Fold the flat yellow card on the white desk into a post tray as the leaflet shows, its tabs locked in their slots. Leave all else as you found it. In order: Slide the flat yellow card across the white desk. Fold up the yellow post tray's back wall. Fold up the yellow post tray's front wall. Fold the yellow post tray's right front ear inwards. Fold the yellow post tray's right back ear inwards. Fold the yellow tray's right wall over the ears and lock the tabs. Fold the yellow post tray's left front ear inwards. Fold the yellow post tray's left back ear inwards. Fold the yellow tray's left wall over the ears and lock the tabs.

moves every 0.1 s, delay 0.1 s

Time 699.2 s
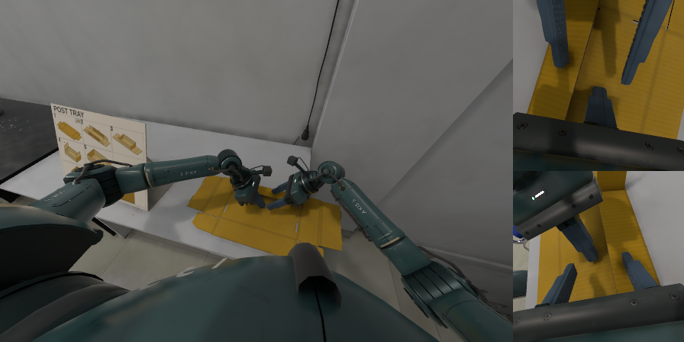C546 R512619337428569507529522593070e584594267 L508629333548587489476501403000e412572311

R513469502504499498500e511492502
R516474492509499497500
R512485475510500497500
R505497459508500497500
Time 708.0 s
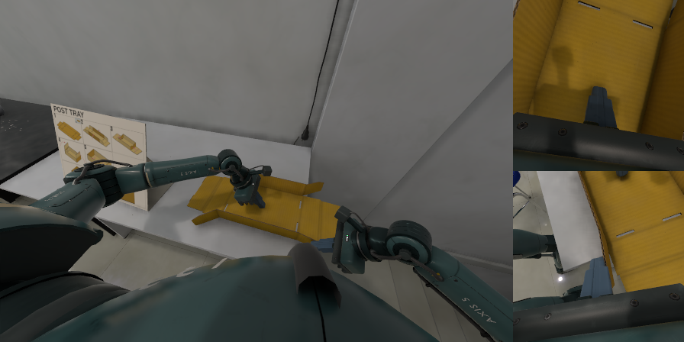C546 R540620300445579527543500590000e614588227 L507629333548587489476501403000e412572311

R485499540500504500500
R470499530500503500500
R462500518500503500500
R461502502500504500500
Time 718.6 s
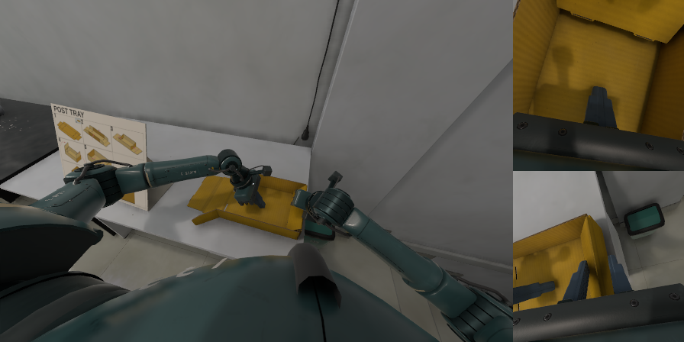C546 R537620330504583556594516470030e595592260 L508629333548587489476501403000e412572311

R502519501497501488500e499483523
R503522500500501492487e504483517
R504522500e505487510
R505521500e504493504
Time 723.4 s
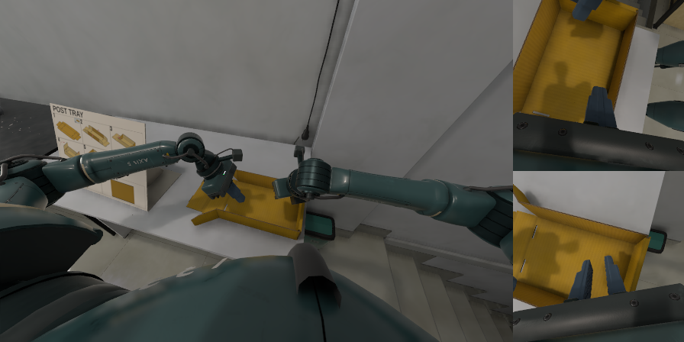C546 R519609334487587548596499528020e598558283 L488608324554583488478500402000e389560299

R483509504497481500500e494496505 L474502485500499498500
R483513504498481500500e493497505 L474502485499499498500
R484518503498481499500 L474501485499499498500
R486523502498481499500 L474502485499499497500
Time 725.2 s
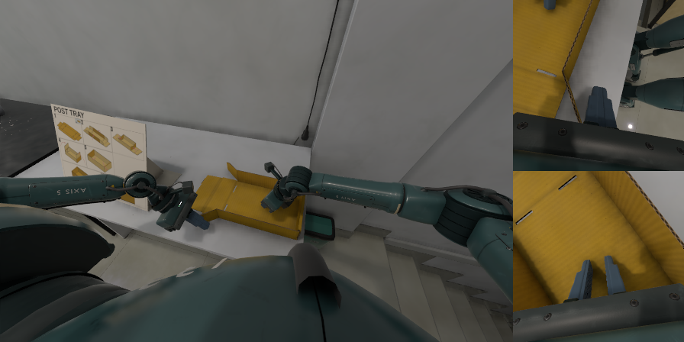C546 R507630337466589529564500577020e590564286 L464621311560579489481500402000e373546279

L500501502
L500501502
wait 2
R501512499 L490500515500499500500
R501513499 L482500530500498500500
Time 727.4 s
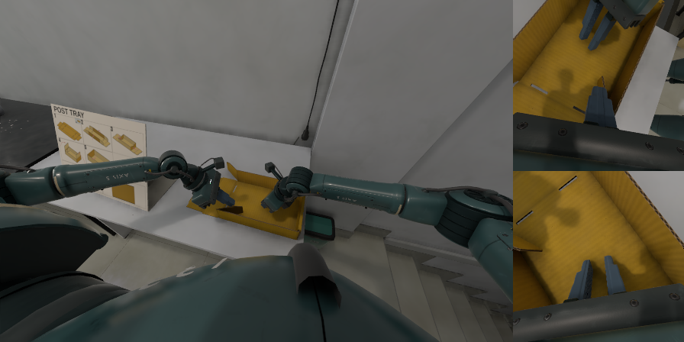C546 R507630337465589529564500577020e591564286 L481612332561579501501500400000e384557294

L501493553500493500500
L502499556500494500500
L502501557500494500500
L503501557500494500500
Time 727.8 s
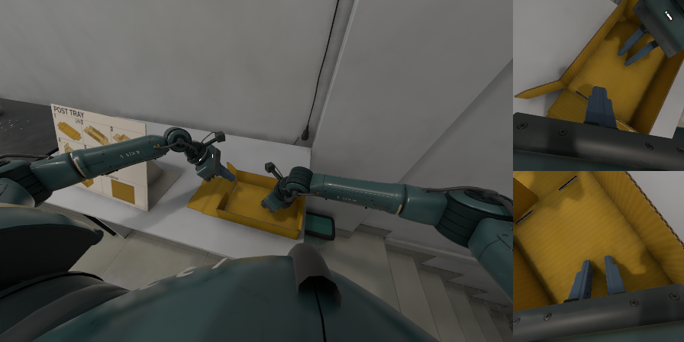C546 R507630337465589529564500577020e591564286 L482609355561579506511500401000e393561303

L502505555501494500500
L501510550501494500500
L498524533
L492535512500498501500
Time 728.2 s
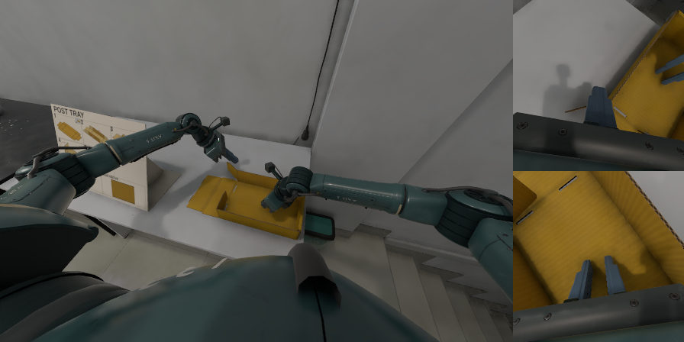C546 R507630337465589529564500577020e591564286 L483612377561578512519500402000e404564311

L478527493
L468511480
L471504468e464489475
L484502461
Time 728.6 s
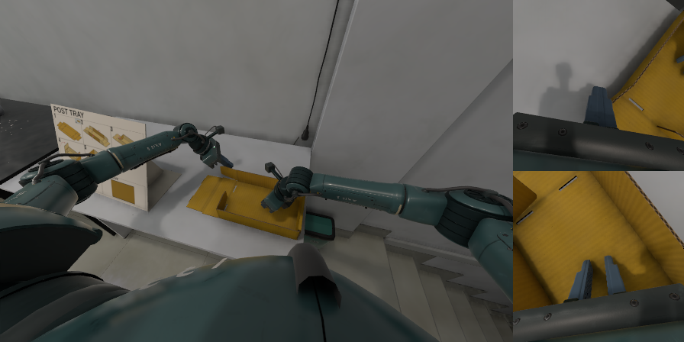C546 R507630337465589529564500577020e591564286 L473621372560579513521500402000e395564303

L502502459500499500500
L518502463
L532502474499499500500
L541502488
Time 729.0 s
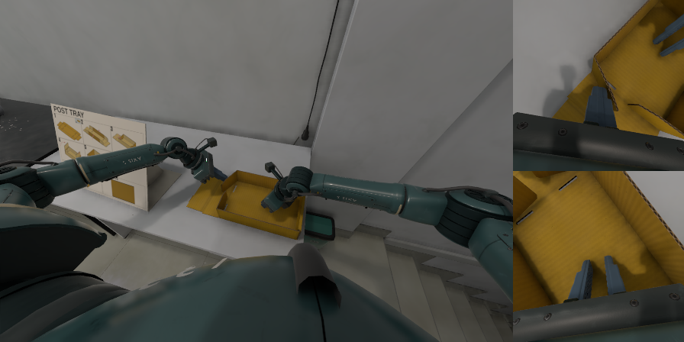C546 R507630337465589529564500577020e591564286 L476621355560579514522501402000e389562298

L541501504
L535501514500499500500
L521500513
L506497505500498500500
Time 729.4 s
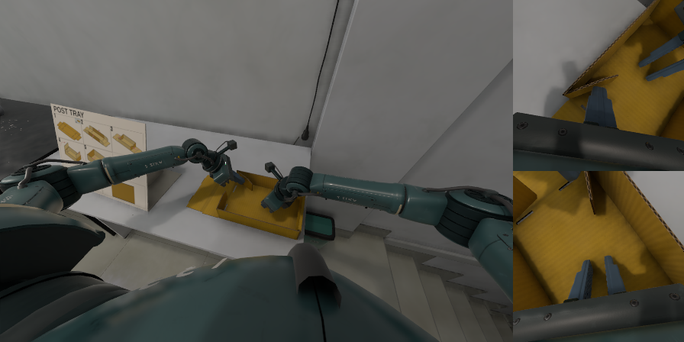C546 R507630337465589529564500577020e591564286 L492621356560579514523500403000e399567305

L491483498500492500500
L481469494500486501540
L474472495499483501500
L470484498499482501500
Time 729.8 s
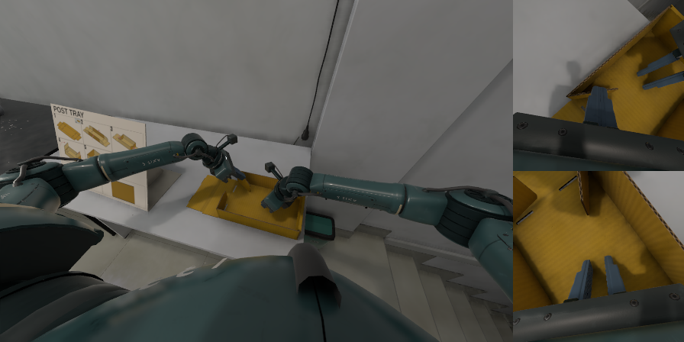C546 R507630337465589529564500577020e591564286 L487612355556580523537500407007e391561301

L468495501499482502500
L466501503499482502500
L465504504498481501500
L465504504498481501500
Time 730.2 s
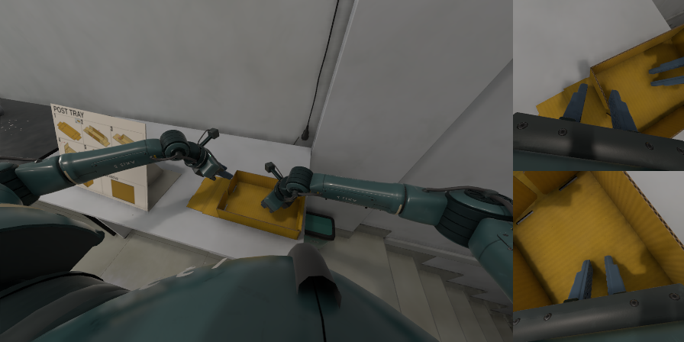C546 R507630337465589529564500577020e591564286 L473609355546581536561500421040e383556294

L467506503499481502500
L470509502499481501500
L472514502498481499500
L474519501497482496500
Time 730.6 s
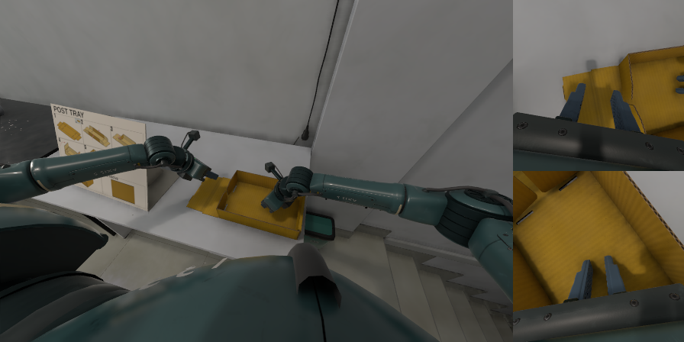C546 R507630337465589529564500577020e591564286 L459612356534582545581499441040e379553288

L478524501496482495500
L482526500496483495500
L488524500497486495500
L491521500498489496500
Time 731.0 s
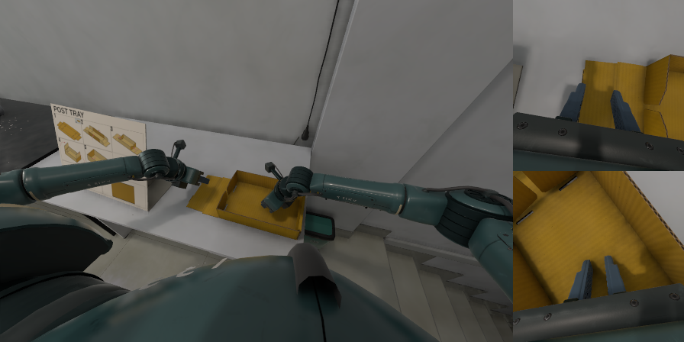C546 R507630337465589529564500577020e591564286 L450622356528583549593490465040e378554285

L496520501499494498500
L499519501
L500512500
hold
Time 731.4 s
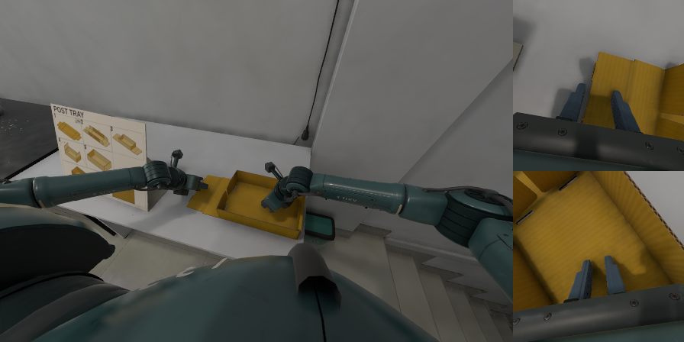C546 R507630337465589529564500577020e591564286 L448630356526583550595487472040e378557285

hold
R502515498 L507504500e504502506
R501516498 L514503500
R501517498 L515496500
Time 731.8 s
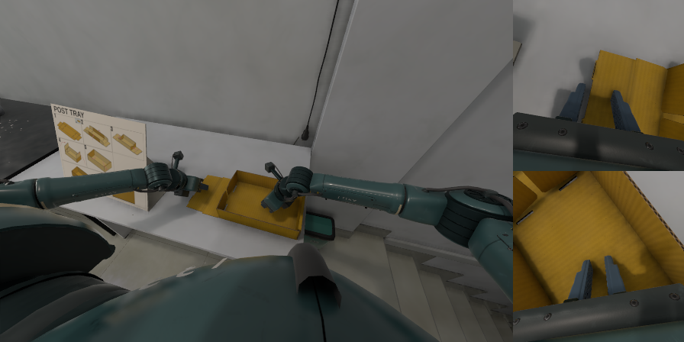C546 R507630337465589529564500577020e591564286 L449630356525583550595488472040e379557287

R500518498 L507491501
L500496503
L495506504
L499509503
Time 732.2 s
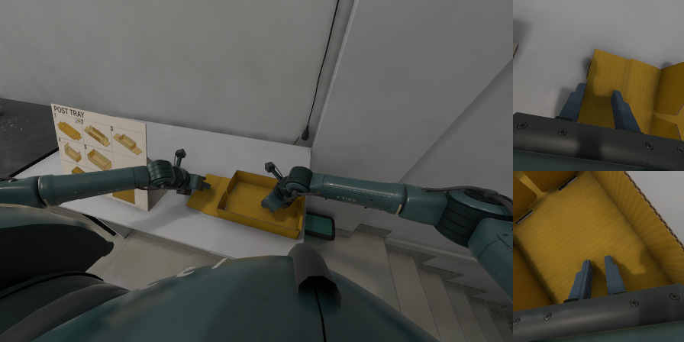C546 R507630337465589529564500577020e590564286 L450628357526583550595487472040e379557287

L507504499
L510494498
L510486498
L514479497
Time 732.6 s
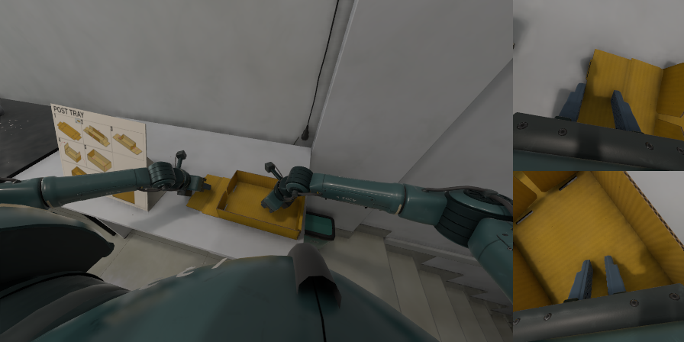C546 R507630337465589529564500577020e591564286 L451628356525583550595488473041e379557287

L519478496499501499500
L525481494500501500500
R501517498 L525487494501501502500
L508501499501502505500
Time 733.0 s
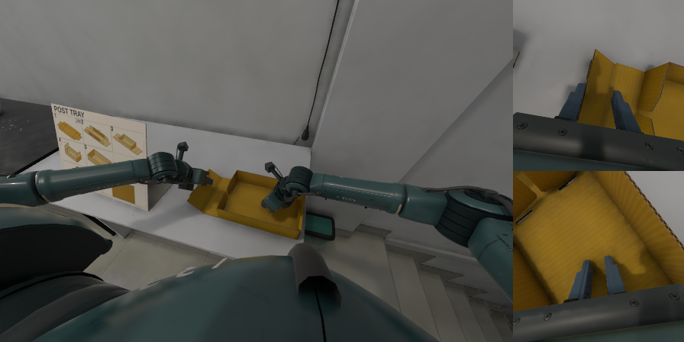C546 R507630337465589529564500577020e591564286 L457618355522583551596491473041e381558290

R502516498 L484511506501501506487
L467512510500500504500
R503516497 L461509512
L464508511500500501500
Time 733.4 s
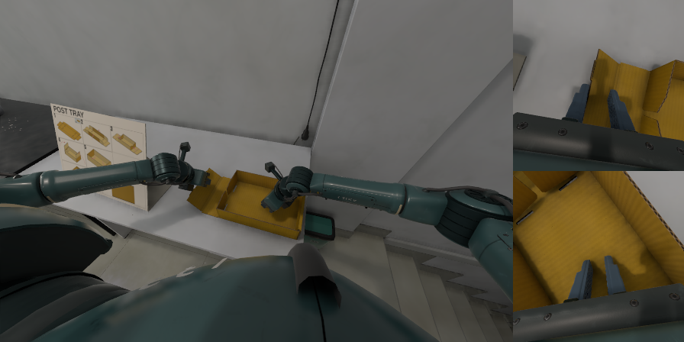C546 R507630337465589529564500577020e591564286 L449621357517584552596498472028e378555286

L472511508
L487518504500500501500
L500520501500500500500
L511507498499500495500
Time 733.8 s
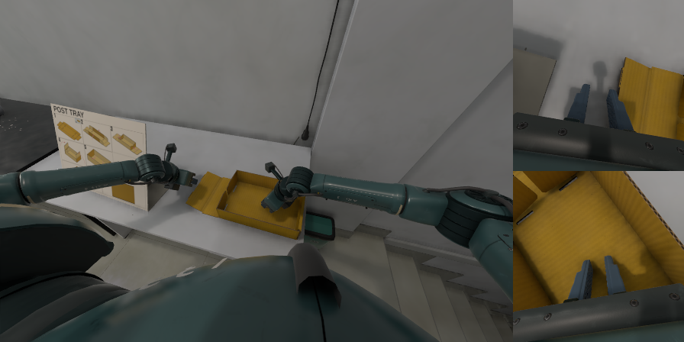C546 R507630337465589530564500577020e591564286 L440627359516584552596499472028e378555285

L516490497497500489500
L521482496495500485500
L525485495495500483500
L524492495495500482500
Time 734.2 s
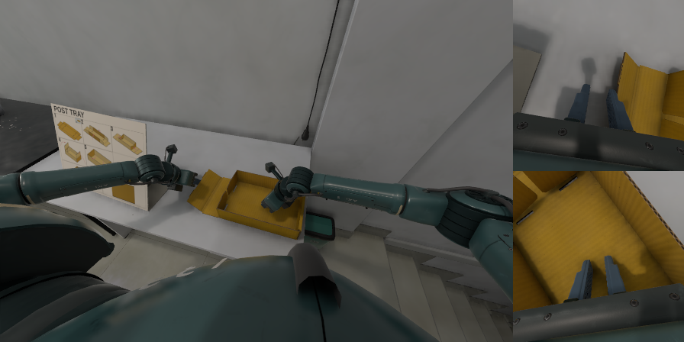C546 R507630337465589530564500577020e591564286 L446623358530583548594482472027e376552284

L522499495494501481500
L517506496494501482500
L512510497495500483500
L507512499497500489500e502502503
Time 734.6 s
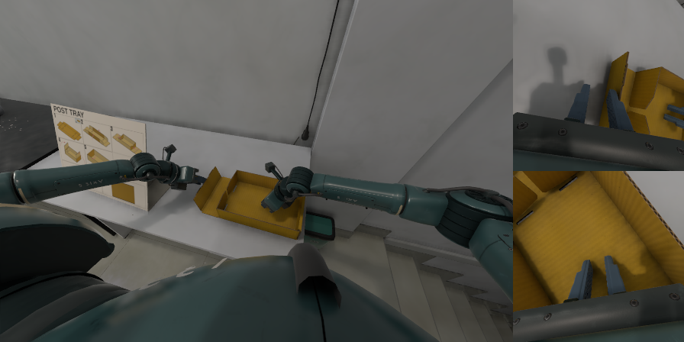C546 R507630337465589530564500577020e591564286 L453622355551575542586456474027e376552283

L503512500
L504503500
L506494498
L509487498
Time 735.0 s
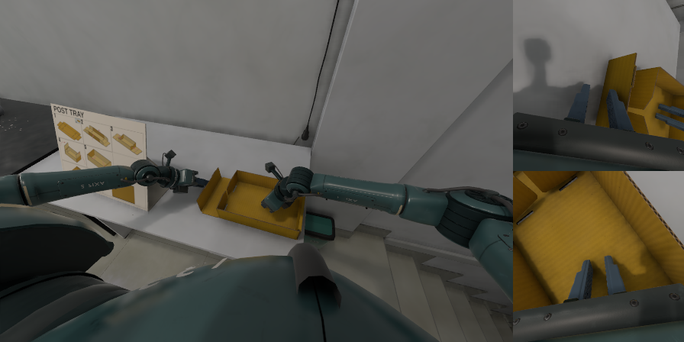C546 R507630337465589530564500577020e591564285 L455623355556572541583450475027e376552283

L510485498500500500510
L513485497
L516485496500500500517
L519488496
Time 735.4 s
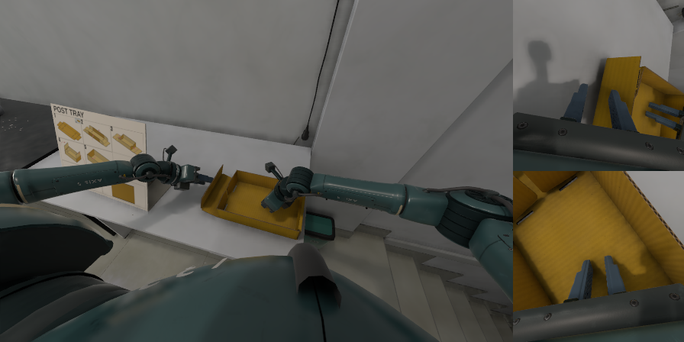C546 R507630337465589530564500577020e591564286 L459617354556572541583450475041e376551284

L522491495500500500515
L524496495
L524500495
L515502498
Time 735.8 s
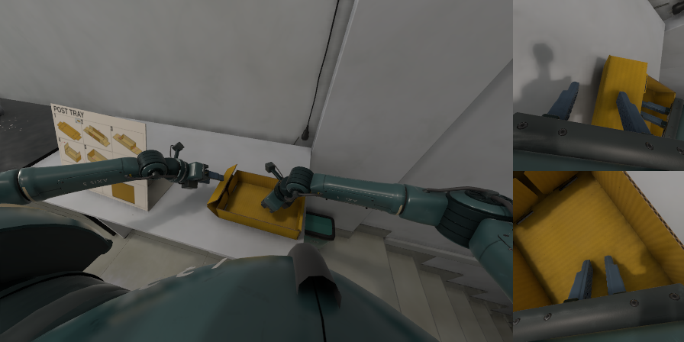C546 R507630337465589530564500577020e591564286 L468614351556572541583450475060e378554286

hold
hold
hold
hold
